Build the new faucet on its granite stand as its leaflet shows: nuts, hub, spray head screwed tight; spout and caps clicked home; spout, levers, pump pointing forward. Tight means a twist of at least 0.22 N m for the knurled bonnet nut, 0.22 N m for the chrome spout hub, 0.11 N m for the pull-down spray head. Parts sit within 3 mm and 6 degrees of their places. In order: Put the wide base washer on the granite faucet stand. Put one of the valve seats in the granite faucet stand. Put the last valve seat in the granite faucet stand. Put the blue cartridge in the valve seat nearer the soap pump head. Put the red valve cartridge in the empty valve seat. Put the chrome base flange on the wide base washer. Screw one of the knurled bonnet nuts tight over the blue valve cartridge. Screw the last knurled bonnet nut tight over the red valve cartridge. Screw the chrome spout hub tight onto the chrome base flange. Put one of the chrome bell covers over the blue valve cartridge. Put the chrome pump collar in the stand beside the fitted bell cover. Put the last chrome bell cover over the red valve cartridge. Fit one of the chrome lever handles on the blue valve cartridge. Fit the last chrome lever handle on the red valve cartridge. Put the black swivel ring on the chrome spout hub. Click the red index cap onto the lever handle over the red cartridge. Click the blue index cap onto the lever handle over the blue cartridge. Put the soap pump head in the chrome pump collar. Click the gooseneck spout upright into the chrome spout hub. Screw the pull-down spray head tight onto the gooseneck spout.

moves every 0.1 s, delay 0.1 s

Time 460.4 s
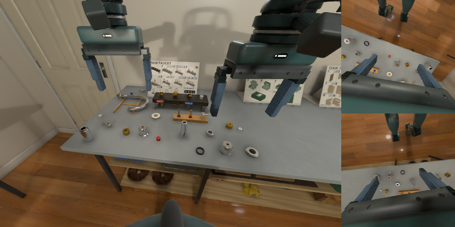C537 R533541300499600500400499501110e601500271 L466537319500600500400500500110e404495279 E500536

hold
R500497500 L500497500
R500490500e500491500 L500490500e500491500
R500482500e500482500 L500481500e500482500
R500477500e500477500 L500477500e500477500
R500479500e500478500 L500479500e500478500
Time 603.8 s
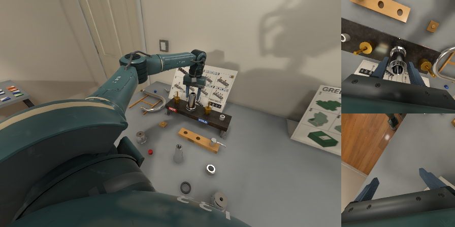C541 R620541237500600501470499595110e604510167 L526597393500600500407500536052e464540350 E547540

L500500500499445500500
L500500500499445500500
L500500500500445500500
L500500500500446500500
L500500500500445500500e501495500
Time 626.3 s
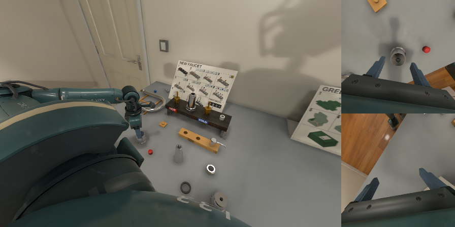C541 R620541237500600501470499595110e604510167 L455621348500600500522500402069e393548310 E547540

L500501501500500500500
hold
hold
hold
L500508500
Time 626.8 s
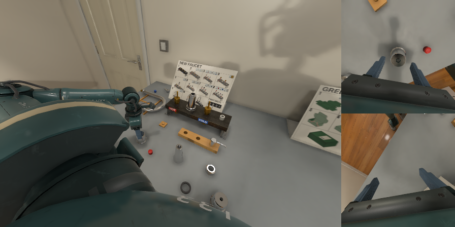C541 R620541237500600501470499595110e604510167 L455622349500600500522500402069e393548311 E547540

L501517500
L500520500
L500518500
L500514500
L500509500
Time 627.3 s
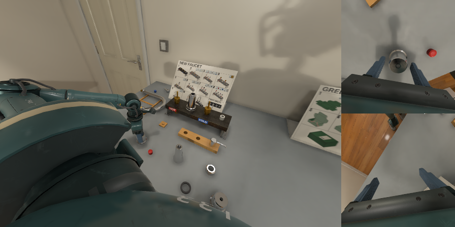C541 R620541237500600501470499595110e604510167 L455630349500600500522500402069e394547313 E547540

L500505500
hold
hold
L500500500500499500492
hold
hold
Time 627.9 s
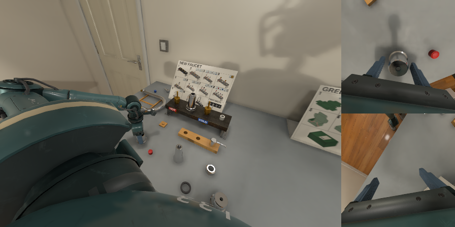C541 R620541237500600501470499595110e604510167 L455632349500600500522500403067e395547315 E547540

L500500500500500500492
hold
L500500500500500500492
hold
L500500500500500500492
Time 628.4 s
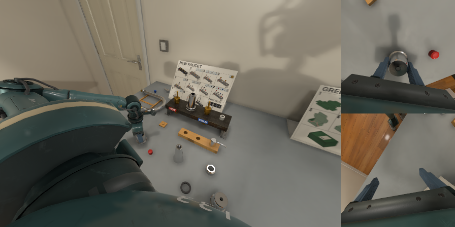C541 R620541237500600501470499595110e604510167 L455632349500600500523500403048e395547315 E547540

hold
hold
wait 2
L507487502500498500500
L515474505500495500500
L528468509500492501500
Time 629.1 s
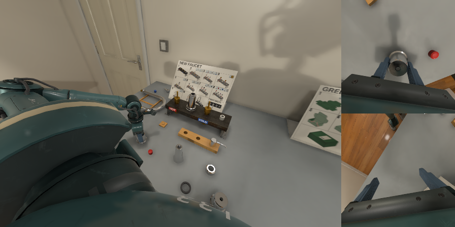C541 R620541237500600501470499595110e604510167 L456630349500600500524500403048e395547315 E547540

L538469512500490501500
L544471514500489500500
L545473515500489500500
L546474515500489500500
L547475515501489500500
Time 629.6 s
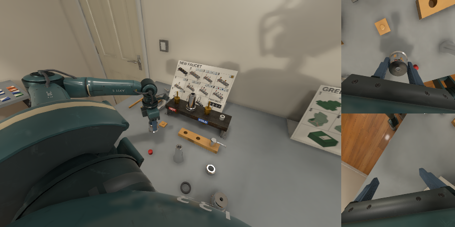C541 R620541237500600501470499595110e604510167 L474614355499600499541500409048e406546328 E547540

Re500500499 L547475515501489500500e539489528
L547475515500489499500e542486525
L547474516500489499500
L547476515500489500500
L547476515500489500500
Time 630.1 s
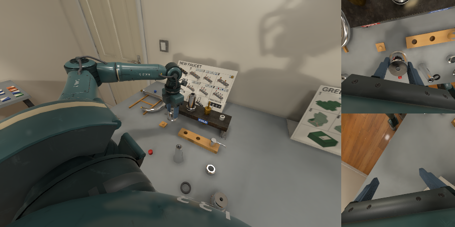C541 R620541237500600501470499595110e604510167 L499602364500600499558500419048e428541343 E547540

L547476515501489500500
L547475515501489499500
L547476515500489499500
L547477516500489500500e551487502
L548479515501489500500e553485498
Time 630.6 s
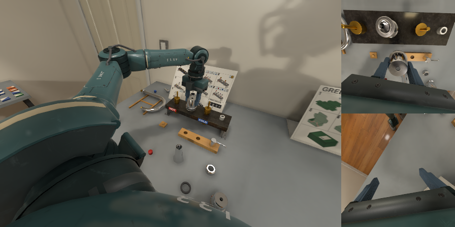C541 R620541237500600501470499595110e604510167 L524589372500600499574500432048e452535349 E547540

L546483515501490500500
L542488514501491500500
L529499510501493500500
L516507506501496499500
L505510503500498499500
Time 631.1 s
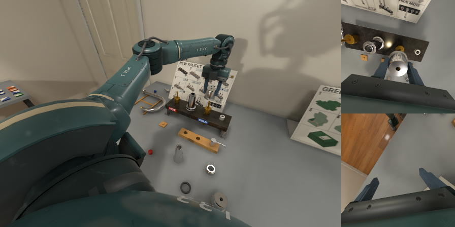C541 R620541237500600501470499595110e604510167 L546582379499600500584500446048e479530346 E547540

L501507501
hold
L500501500
hold
hold
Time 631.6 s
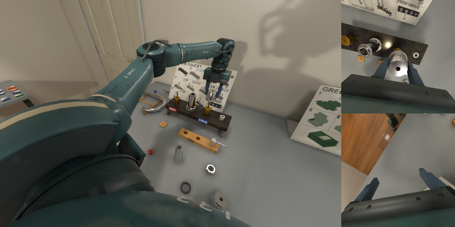C541 R620541237500600501470499595110e604510167 L547585380500600500585500448048e480532346 E547540

hold
L499507500
L499514500
L499521500
L499524500
L500528500501500500500
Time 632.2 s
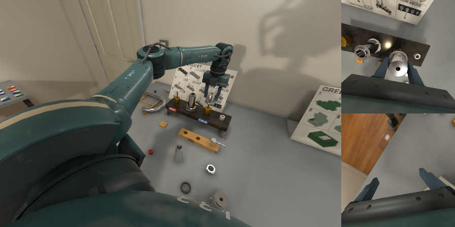C541 R620541237500600501470499595110e604510167 L547590380500600500585500448048e480534347 E547540

L500530500
L500532500
L500530500
L500524500
L500515500
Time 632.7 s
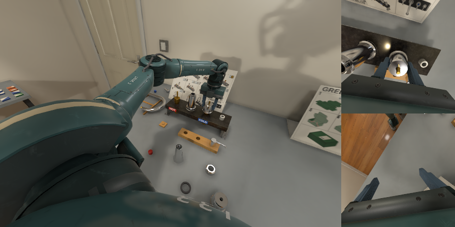C541 R620541237500600501470499595110e604510167 L547606380500600500585500448048e480541347 E547540

L500507500
hold
hold
L500501500500500501517
hold
